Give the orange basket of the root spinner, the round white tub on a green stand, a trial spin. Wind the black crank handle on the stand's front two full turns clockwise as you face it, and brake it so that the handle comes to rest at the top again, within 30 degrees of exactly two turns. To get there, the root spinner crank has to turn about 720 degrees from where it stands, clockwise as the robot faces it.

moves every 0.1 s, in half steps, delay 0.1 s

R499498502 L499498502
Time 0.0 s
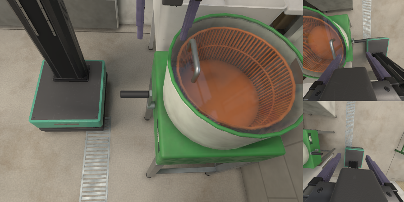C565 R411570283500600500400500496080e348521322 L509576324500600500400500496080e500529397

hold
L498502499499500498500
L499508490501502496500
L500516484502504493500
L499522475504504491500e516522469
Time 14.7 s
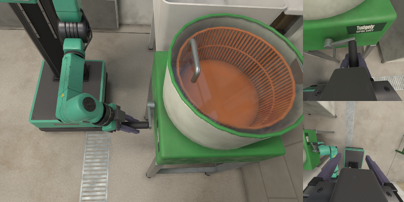C565 R411577283500600500400500496080e348529321 L499668302565576503504500400025e444623371

L497586526
L495588543e510502520
L495584557e510504528
L494572576
L494558591
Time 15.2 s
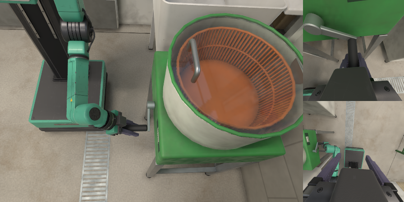C565 R411577283500600500400500496080e348529321 L499689306565576502504500400025e446623374

L495532603
L498484486500500500504
L501468444498500499504
L499498496502498499504
L499504473506498500504
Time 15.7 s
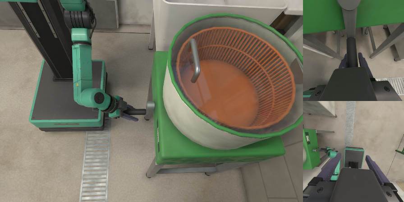C565 R411577285500600500400500495080e348529322 L498700326564577504504502400030e445623388

L499508467504498501504
L499506465500498500504
L498500478500498500504
L499496496500498500504
hold
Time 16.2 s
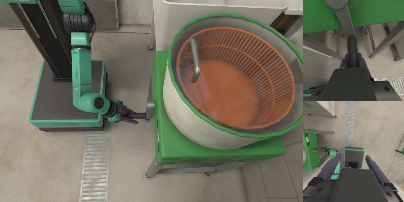C565 R411578283500600500400500496080e348529321 L498701323564577505504504400026e445623382

hold
hold
hold
L500500523499500498504
L501498510498500499504
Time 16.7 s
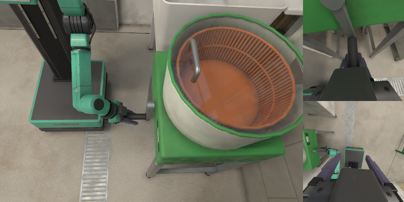C565 R411577283500600500400500496080e348529321 L498700322563577506505504400026e445623383

L501498498
R499502496
L503500487499498498500
L501500487
hold
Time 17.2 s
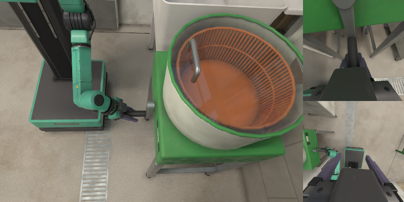C565 R411577284500600500400500496080e348529321 L497701324564577505504503400026e445623385

hold
hold
L500498508
R499498504
hold
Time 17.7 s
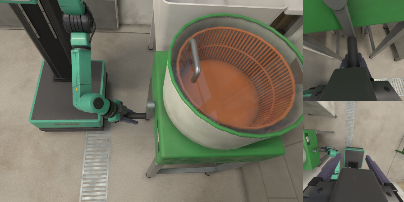C565 R411577283500600500400500496080e348529321 L498701322564577505504504400026e445623383

hold
hold
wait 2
L501498504
L500498506
L501496510
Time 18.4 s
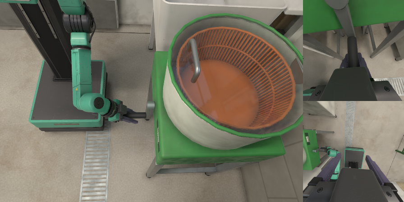C565 R411577283500600500400500496080e348529321 L497701323563577506504505400026e445623383

L500496516
L500496523
L500494529
R496496507 L501492533
R496496507 L500488537
